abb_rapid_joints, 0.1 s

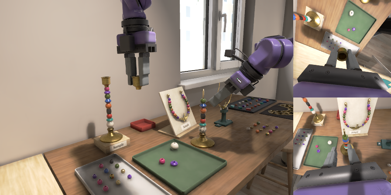R joints 88 24 86 128 -101 -115 -43, 436 10 176, 70 7 -71, 10 -99 0, 35. L joints 148 22 19 87 -6 -82 137, 550 262 268, 0 0 -100, -99 -12 0, 30. Torso joints 758. Base. Camera 192 621 332, 66 -72 -22, -74 -67 -5
T_ROB_R: MoveAbsJ [88.2,23.6,85.6,128.2,-100.6,-115.4,-42.9], vmax, fine, tool0;
T_ROB_R: g_MoveTo 34.7;
T_ROB_L: MoveAbsJ [148.1,21.6,18.6,86.7,-6.3,-81.8,137.3], vmax, fine, tool0;
T_ROB_L: g_MoveTo 29.8;
Set_torso [758.5];
Set_base [0.0,0.0,0.0];

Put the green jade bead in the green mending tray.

T_ROB_R: MoveAbsJ [86.7,26.2,86.7,123.6,-104.4,-110.2,-50.4], vmax, fine, tool0;
T_ROB_L: MoveAbsJ [148.0,21.7,18.5,86.9,-6.6,-81.5,137.2], vmax, fine, tool0;
T_ROB_L: g_MoveTo 0.0;
Set_torso [760.8];
